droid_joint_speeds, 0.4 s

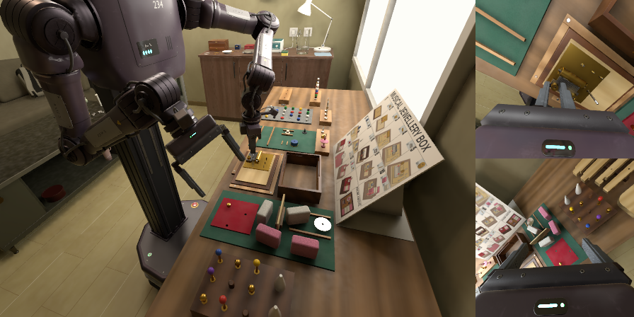R joints -15 5 -9 138 9 -88 28, 439 -182 230, 56 7 -82, -36 -88 -32, 110. L joints 70 49 -107 114 -65 -25 10, 337 180 49, 0 0 -100, 62 -78 0, 20. Torso joints 781. Base. Camera 674 -489 550, -42 69 -59, 87 49 -5

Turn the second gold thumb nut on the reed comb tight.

[0.00, 0.00, 0.00, 0.00, 0.00, 0.00, 0.00, 0.00, -0.25, 0.05, 0.31, -0.02, -0.13, -0.09, 1.97, 0.82, 0.000, 0.000, 0.000, 0.000]
